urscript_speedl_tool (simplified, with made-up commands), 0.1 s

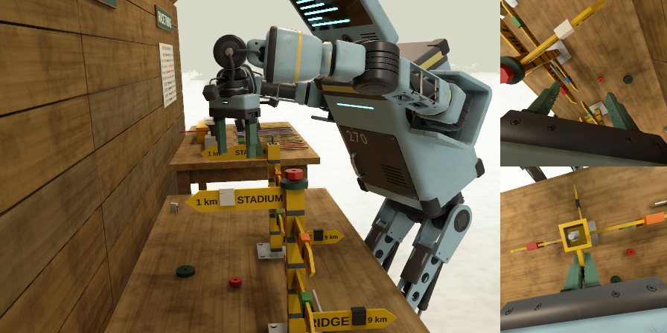R 17 278 1351, 25 97 1, 4 0 -100, 5. L -38 196 980, 0 100 0, -73 0 68, 78. Base. Camera 610, -1 23 97, 100 4 0

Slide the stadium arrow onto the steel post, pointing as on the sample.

right: speedl(in_tool([-0.005, 0.001, 0.003, -0.01, -0.02, -0.01]), a=5)
right: rq_move(255)
left: speedl(in_tool([0.000, 0.000, 0.000, 0.00, 0.00, 0.00]), a=5)
left: rq_move(75)
set_base([0.000, 0.000, 0.00])
